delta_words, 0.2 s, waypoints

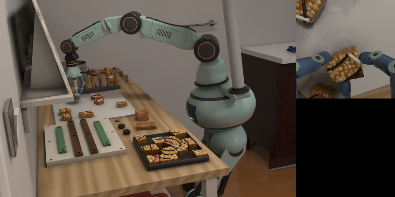R -412 509 1901, 0 100 0, -64 0 -77, 51, tips 0 -34 146, 28 16 146, -30 17 146. Base. Camera 1418, -2 28 96, 100 6 0

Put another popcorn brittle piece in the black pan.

R right 20 up 9 near 30 ccw 4 close 15t500504499i496498500m504498499 B500500500
